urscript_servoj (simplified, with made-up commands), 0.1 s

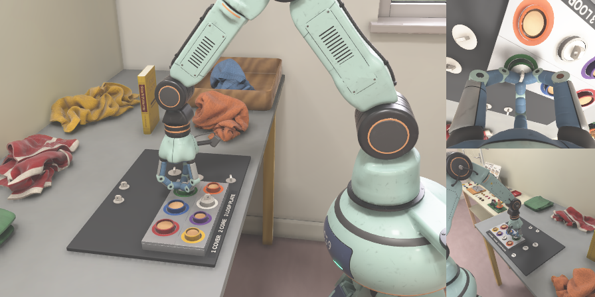R joints 22 22 114 5 37 -90, 397 -168 41, 0 0 -100, 43 90 0, 1, tips 0 -10 132, 7 7 132, -6 3 131. Torso joints 279. Base. Camera 484 840 633, -17 -88 -44, -98 20 -3
servoj([0.3874, 0.3826, 1.9848, 0.0798, 0.6483, -1.5763])
rq_move(253)
set_thumb([0.000, -0.010, 0.132])
set_index([0.007, 0.007, 0.132])
set_middle([-0.006, 0.003, 0.131])
set_torso([0.279])
set_base([0.000, 0.000, 0.0000])

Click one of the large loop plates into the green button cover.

servoj([0.3862, 0.4066, 1.9861, 0.0832, 0.6255, -1.5791])
rq_move(255)
set_thumb([0.000, 0.003, 0.123])
set_index([-0.009, -0.005, 0.119])
set_middle([0.007, -0.004, 0.120])
